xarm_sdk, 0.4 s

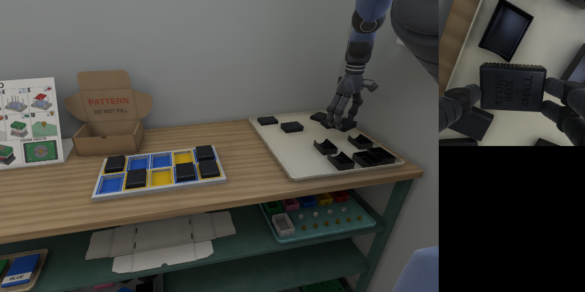R -324 -854 84, -1 -1 -100, 94 35 -1, 72, tips 0 -48 176, 15 46 178, -15 47 178. Base. Camera 337 -80 498, -20 -85 -49, -97 24 -2
arm.set_servo_cartesian([-323.6, -854.4, 83.6, -179.3, 0.3, 110.4])
arm.set_gripper_position(401)
arm.move_thumb(0.0, -47.7, 176.3)
arm.move_index(15.2, 46.4, 177.8)
arm.move_middle(-15.2, 46.7, 177.7)
base.move(0.0, 0.0, 0.0)

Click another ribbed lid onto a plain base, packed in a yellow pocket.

arm.set_servo_cartesian([-302.8, -783.5, 81.2, -179.8, 0.3, 138.6])
arm.set_gripper_position(318)
arm.move_thumb(0.0, -20.1, 170.3)
arm.move_index(15.2, 25.6, 173.9)
arm.move_middle(-15.2, 24.9, 174.6)
